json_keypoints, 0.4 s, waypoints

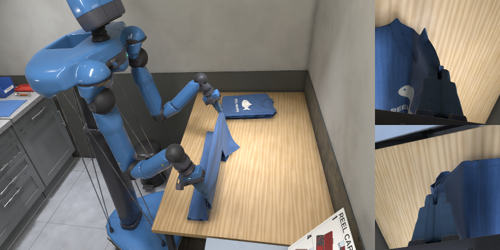R 482 -316 183, 44 0 -90, -90 0 -44, 4. L 483 309 184, 44 0 -90, 90 0 44, 4. Base. Camera 673 -1120 1096, -22 79 -57, 98 19 -11
{"right": {"points": [429.1, -316.0, 290.9, 492.4, -316.2, 188.2, 471.1, -316.2, 177.8]}, "left": {"points": [430.3, 309.0, 292.0, 493.3, 309.0, 189.1, 472.1, 309.0, 178.9]}, "base": [0.0, 0.0, 0.000]}

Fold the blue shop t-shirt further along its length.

{"right": {"points": [397.7, -316.6, 304.2, 464.0, -316.7, 203.6, 446.4, -316.7, 194.1]}, "left": {"points": [398.7, 309.2, 305.2, 464.7, 309.2, 204.5, 447.1, 309.2, 194.9]}, "base": [-0.1, -0.1, 0.000]}
